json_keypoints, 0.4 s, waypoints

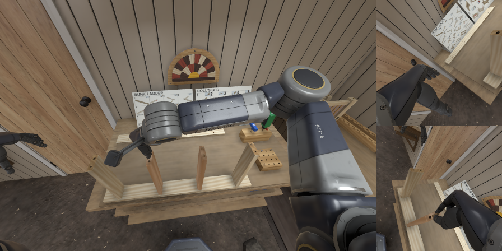R 381 119 1199, 0 -1 -100, 74 68 0, 0, tips 15 37 125, 16 55 126, 6 45 64, -10 42 57, -22 41 52. L 419 550 1168, 0 0 -100, -95 30 0, 94, tips 15 8 124, 21 -102 126, 4 -101 125, -12 -102 121, -28 -100 105. Base. Head -4 45. Camera 115 -2 1591, 70 -5 -71, -7 -100 0
{"right": {"points": [381.0, 120.1, 1319.4, 373.7, 112.6, 1199.4, 388.4, 126.1, 1199.3], "thumb": [15.0, 37.1, 124.5], "index": [16.1, 55.4, 125.7], "middle": [6.3, 44.9, 64.0], "ring": [-9.9, 41.9, 57.1], "little": [-21.7, 41.2, 51.8]}, "left": {"points": [419.4, 549.4, 1287.9, 364.9, 566.7, 1167.9, 473.8, 532.4, 1167.8], "thumb": [15.1, 7.8, 124.3], "index": [20.7, -101.7, 125.5], "middle": [3.8, -100.9, 125.0], "ring": [-12.5, -102.1, 121.4], "little": [-27.7, -100.0, 104.7]}, "base": [0.0, 0.0, 0.000], "head": [-0.070, 0.784]}

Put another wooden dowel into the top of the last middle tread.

{"right": {"points": [380.3, 120.7, 1315.6, 372.8, 113.5, 1195.6, 387.6, 127.1, 1195.6], "thumb": [17.0, 45.1, 121.6], "index": [17.0, 47.6, 122.8], "ring": [-10.0, 41.3, 57.6], "little": [-21.3, 40.8, 52.0]}, "left": {"points": [418.6, 549.0, 1287.7, 364.2, 565.6, 1167.6, 473.4, 531.3, 1167.9], "thumb": [15.7, 7.7, 123.5], "index": [20.7, -101.7, 125.6], "middle": [3.8, -100.5, 125.2], "ring": [-12.4, -102.2, 121.2], "little": [-28.1, -101.0, 104.6]}, "base": [0.0, 0.8, 0.000]}
